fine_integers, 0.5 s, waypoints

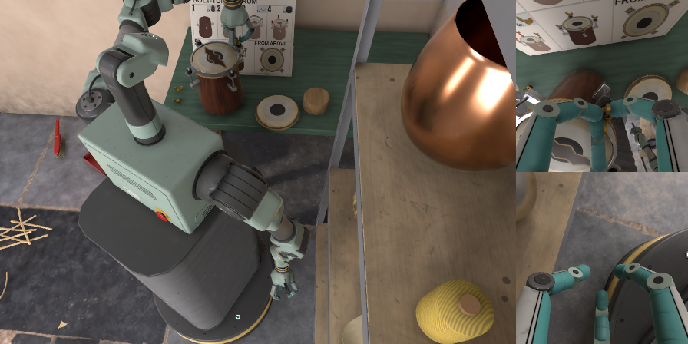R 88 -314 333, -34 -25 -91, -28 95 -15, 36, tips 0 -26 146, 22 13 147, -22 13 147. L 613 221 990, 1 0 -100, 77 -64 1, 8, tips 0 17 133, 7 -4 130, -5 -9 130. Base. Camera -224 -482 1839, 42 33 -85, 56 -83 -4
8796,-31384,33290,3522,-27264,2906,3560,0,-2572,14644,2230,1294,14672,-2248,1286,14668,61305,22135,99001,28422,13356,159,757,0,1661,13261,715,-391,12992,-539,-912,12999,0,0,0

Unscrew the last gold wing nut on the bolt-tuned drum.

8807,-31423,33280,3523,-27274,2907,3582,0,-2570,14699,2297,1303,14659,-2202,1303,14659,61060,21482,98996,15546,27336,-7,0,0,1217,12967,667,-391,12891,-886,-106,12998,-17,-14,-5
